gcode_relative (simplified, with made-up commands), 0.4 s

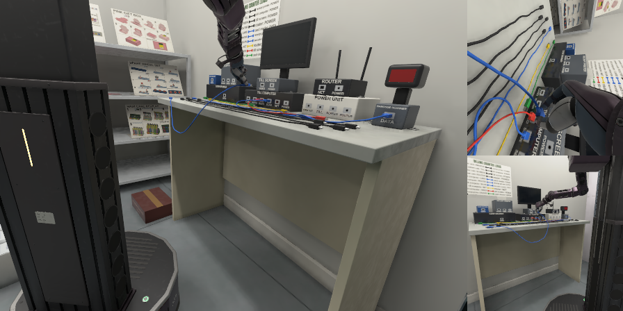R 355 -460 951, 24 -61 -75, 93 38 -1, 4, tips 12 27 104, 15 51 106, 5 37 52, -8 36 47, -18 35 43. Base. Camera -588 -476 939, 95 4 -31, 7 -100 6

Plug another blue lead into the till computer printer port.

G91 G1 X62.2 Y-5.3 Z-46.7 A0.6 B0.6 C13.5 S0.0
